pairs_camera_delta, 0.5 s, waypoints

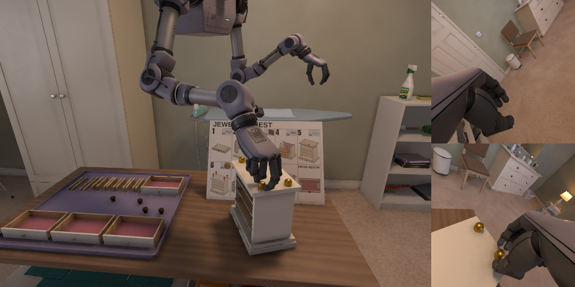R 117 93 598, 1 94 34, 55 28 -79, 25, tips 15 27 124, 22 67 126, 5 67 125, -11 40 66, -27 38 59. L 492 -298 1176, 14 93 35, -82 -9 57, 25, tips 15 -27 124, 22 -67 125, 5 -66 125, -13 -67 122, -32 -68 110. Base. Camera 1329, -2 -94 -35

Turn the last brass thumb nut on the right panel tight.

R: position x=-2 y=+0 z=+0 rotation rx=-0.4 ry=-56.3 rz=-21.1 grip=+1 thumb thumb_x=+0 thumb_y=+0 thumb_z=+0 index index_x=+1 index_y=+1 index_z=+0 middle middle_x=+0 middle_y=+0 middle_z=+0 ring ring_x=+0 ring_y=+0 ring_z=+0 little little_x=+0 little_y=+0 little_z=+0 | L: position x=+0 y=+0 z=+0 rotation rx=+0.1 ry=+0.0 rz=-0.1 grip=+1 thumb thumb_x=+0 thumb_y=+0 thumb_z=+0 index index_x=+0 index_y=+0 index_z=+1 middle middle_x=+0 middle_y=+0 middle_z=+0 ring ring_x=+0 ring_y=+0 ring_z=+0 little little_x=+0 little_y=+0 little_z=+0 | base forward=+0 left=+0 turn_left=+0.0
